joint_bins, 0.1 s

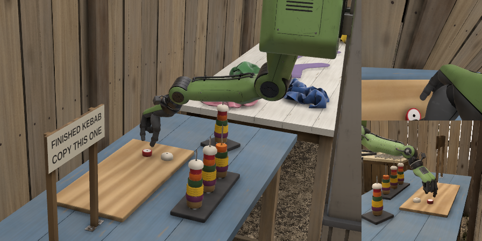R joints 6 17 74 -45 47, 525 -324 69, 13 16 -98, 77 -64 0, 24, tips 15 20 124, 15 74 126, 6 43 74, -10 40 66. Torso joints 925. Base. Camera -91 1356 802, 27 -90 -35, -95 -30 3

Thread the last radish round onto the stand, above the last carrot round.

130 127 121 134 126 66 128 128 128 128 128 128 128 128 128 128 128 128 128 128 128 128
